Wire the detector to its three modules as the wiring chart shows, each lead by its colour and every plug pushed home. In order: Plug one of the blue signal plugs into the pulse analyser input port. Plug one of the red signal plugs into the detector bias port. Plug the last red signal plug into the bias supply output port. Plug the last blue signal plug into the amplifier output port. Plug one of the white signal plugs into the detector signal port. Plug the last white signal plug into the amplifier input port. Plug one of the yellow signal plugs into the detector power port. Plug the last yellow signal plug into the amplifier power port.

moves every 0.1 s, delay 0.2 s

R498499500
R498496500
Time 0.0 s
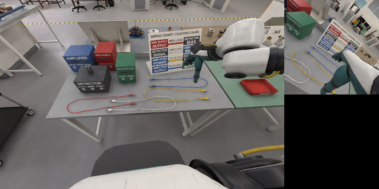C553 R560580340500600500486500599096t515488623i521606624m504606625r487607622l472604602e615504258 E493552

R499489500e502494498
R499479499e502484497
R499471499e500475497
R498470499e498472498
R498474500e499475499
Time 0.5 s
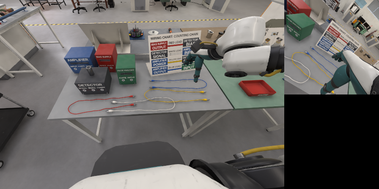C553 R560579341500600500486500599096t515488623i521606624m504606625r487607622l472604602e614504258 E493552

R498476501e501478500
R499478501e502480501
R499478501e502480501
R498482500e504484502
R498488500e506491503
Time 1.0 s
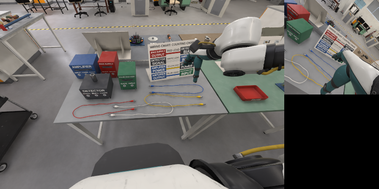C552 R560579343500600500486500599096t515488623i521606624m504606625r487607622l472604602e612502260 E493552

hold
hold
R498500500
hold
hold
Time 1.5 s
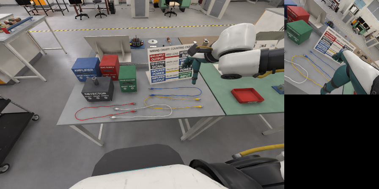C552 R560581343500600500486500599096t515488623i521606624m504606625r487607622l472604602e613503261 E493552

E497500
E478500
E448500
E416500
E397500
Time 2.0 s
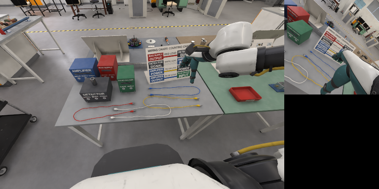C552 R555581345500600500482500598096t515488623i521606624m504606625r487607622l472604602e611502265 E491552

E398500
E422500
hold
hold
hold
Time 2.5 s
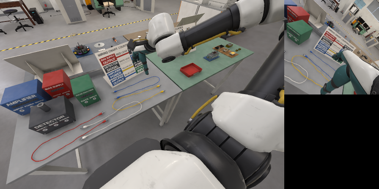C552 R497581355500600500440500580096t515488623i521606624m504606625r487607622l472604602e583502309 E464552

hold
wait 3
Rm500499500
Ri498500500m500485500r500492501l500499501
Ri496500500m500453485r500462496l502480507
Ri495500500m501446465r502438471l505448498
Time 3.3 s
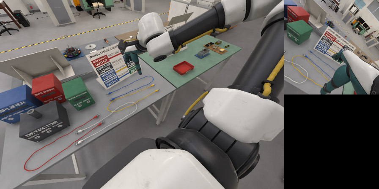C552 R491581355500600500437500577096t515488623i521606624m504605625r487606622l472604602e579502312 E462552

Rm502460454r502448450l507438471
Ri498500500m502484466r503476452l505461452
Rl502488464
Rm501499495l500501484
Rr500500498
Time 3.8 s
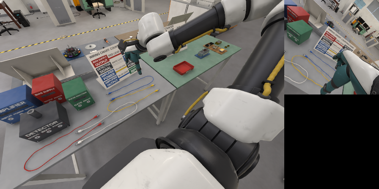C552 R491581355500600500437500577072t515488623i516605624m506544577r490540571l479538569e579502312 E462552

Rl500501497 B501502504
B504507514
B507515529
B510523545
B513531558
